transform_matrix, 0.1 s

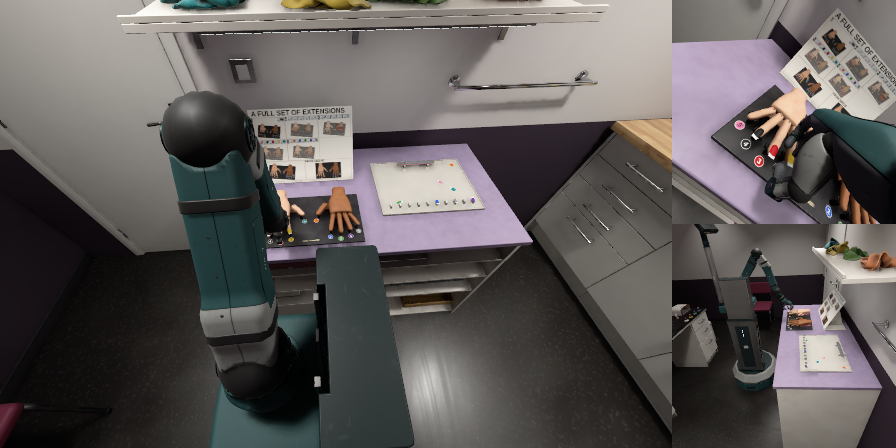R 91 -433 68, 1 4 -100, 2 -100 -4, 17, tips 17 25 106, 17 69 108, 7 44 74. Base. Head -94 52. Camera -65 97 781, -4 -62 -78, -100 7 0
matrix: 1.000 0.018 0.012 0.091 0.017 -0.999 0.043 -0.433 0.012 -0.042 -0.999 0.068; gripper: 0.017; thumb: 0.017 0.025 0.106; index: 0.017 0.069 0.108; middle: 0.007 0.044 0.074
base: 0.000 0.000 0.000
head: -1.637 0.901

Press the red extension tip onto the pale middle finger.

matrix: 0.999 0.041 0.001 0.095 0.040 -0.992 0.123 -0.422 0.006 -0.123 -0.992 0.055; gripper: 0.016
